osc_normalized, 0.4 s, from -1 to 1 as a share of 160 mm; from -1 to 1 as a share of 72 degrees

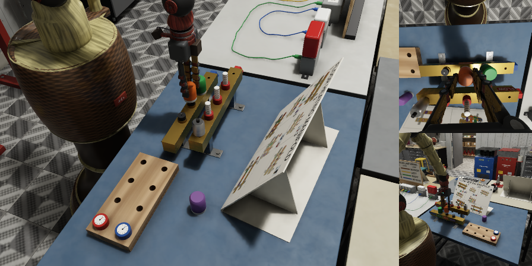R 462 61 149, 0 0 -100, -18 98 0, 39. Base. Camera 1002 -612 859, -42 54 -73, 84 54 -8

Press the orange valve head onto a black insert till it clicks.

[0.004, 0.000, -0.154, 0.000, 0.000, 0.000, 0.99, 0.000, 0.000, 0.000]
